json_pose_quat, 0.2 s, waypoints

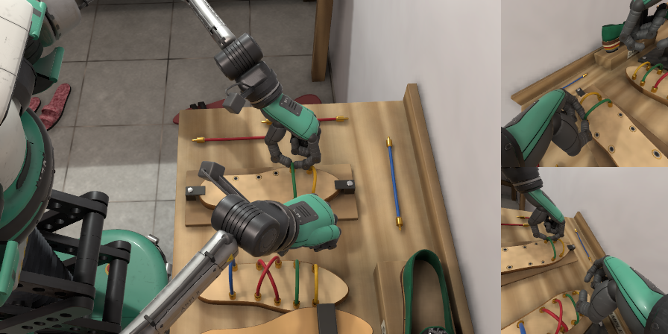R 560 -130 994, 0 -1 -100, 80 60 0, 7, tips 17 31 107, 18 64 108, 6 44 74, -10 40 67, -21 39 60. L 559 45 917, -4 -35 -94, -97 23 -4, 0, tips 18 -36 106, 19 -52 108, 7 -44 68, -10 -42 60, -22 -41 54. Base. Camera 511 -521 1813, -3 54 -84, 100 0 -3
{"right": {"position": [0.560, -0.130, 0.994], "rotation": [0.002, 0.447, 0.895, -0.002], "gripper": 0.007, "thumb": [0.017, 0.031, 0.107], "index": [0.018, 0.064, 0.108], "middle": [0.006, 0.044, 0.074], "ring": [-0.010, 0.040, 0.067], "little": [-0.021, 0.039, 0.060]}, "left": {"position": [0.559, 0.045, 0.917], "rotation": [0.128, 0.608, -0.773, 0.127], "gripper": 0.000, "thumb": [0.018, -0.036, 0.106], "index": [0.019, -0.052, 0.108], "middle": [0.007, -0.044, 0.068], "ring": [-0.010, -0.042, 0.060], "little": [-0.022, -0.041, 0.054]}, "base": [0.000, 0.000, 0.000]}

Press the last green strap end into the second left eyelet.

{"right": {"position": [0.562, -0.130, 0.993], "rotation": [0.002, 0.447, 0.895, -0.003], "index": [0.017, 0.063, 0.108]}, "left": {"position": [0.560, 0.045, 0.917], "rotation": [0.132, 0.609, -0.772, 0.122], "gripper": 0.005, "thumb": [0.018, -0.031, 0.106], "index": [0.018, -0.062, 0.108], "middle": [0.007, -0.045, 0.071], "ring": [-0.011, -0.042, 0.063], "little": [-0.021, -0.040, 0.057]}}
